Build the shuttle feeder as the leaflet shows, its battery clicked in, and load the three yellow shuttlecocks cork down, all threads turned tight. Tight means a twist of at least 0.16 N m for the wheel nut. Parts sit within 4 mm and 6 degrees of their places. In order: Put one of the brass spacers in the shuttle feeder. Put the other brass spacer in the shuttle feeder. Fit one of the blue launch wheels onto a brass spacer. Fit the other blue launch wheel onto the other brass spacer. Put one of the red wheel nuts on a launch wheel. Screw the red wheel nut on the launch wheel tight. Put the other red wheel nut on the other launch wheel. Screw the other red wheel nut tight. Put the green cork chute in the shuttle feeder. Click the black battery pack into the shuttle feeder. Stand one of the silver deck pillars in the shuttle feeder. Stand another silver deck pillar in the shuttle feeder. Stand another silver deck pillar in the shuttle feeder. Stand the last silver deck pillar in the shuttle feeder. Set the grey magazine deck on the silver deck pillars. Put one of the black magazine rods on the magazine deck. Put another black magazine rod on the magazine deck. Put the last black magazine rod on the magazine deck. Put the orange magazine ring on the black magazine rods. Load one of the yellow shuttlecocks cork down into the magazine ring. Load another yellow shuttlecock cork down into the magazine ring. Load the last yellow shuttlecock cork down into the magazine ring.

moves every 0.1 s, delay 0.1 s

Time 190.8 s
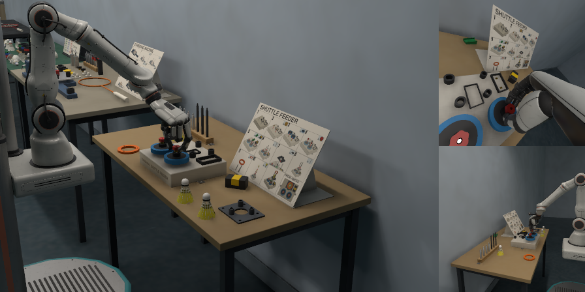C520 R460685755499600501592501461024t522544677i533588678m509589678r486557593l470556584e349559737

Ri499493498r500500496l501501496
Ri499493498m499492497r500500496l501501496
R500500500500503500500t501517495r500500496
R500500500500508500500r500501496l500501497
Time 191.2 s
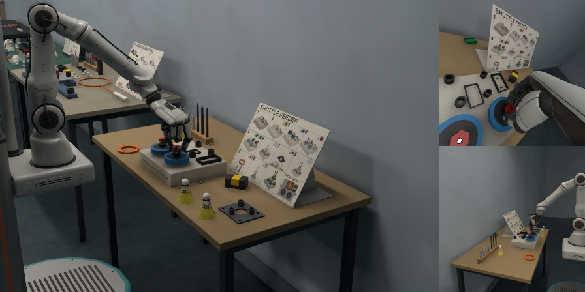C520 R460685755499600501592501460021t522545676i533587677m509588677r486557587l470557579e349559737

R500500499500516500500t501512497i500496499m500494498r499501496l500501497
R500500499500526500500r499501496l500501497
R500500499499536500500t501514496i499495498r499501496l500501497
R500500499499545501500t501516495i499494498m500492497l500501497
